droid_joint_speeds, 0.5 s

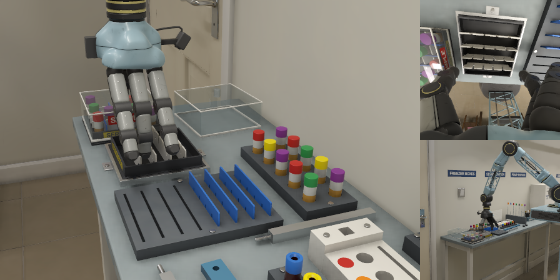R joints -32 43 -16 115 25 26 88, 609 183 69, -1 -2 -100, -1 -100 2, 133, tips 0 -80 176, 30 122 159, 0 76 178, -30 122 159. Torso joints 592. Camera 439 -536 370, 36 84 -41, 92 -39 1

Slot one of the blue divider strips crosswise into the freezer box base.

[0.30, -0.07, 0.24, 0.01, -0.38, -0.02, -0.84, 0.14, 0.000, 0.002, 0.000, 0.000, 0.002, -0.002, 0.000, 0.000, 0.000, 0.000, 0.007, -0.006, 0.000]
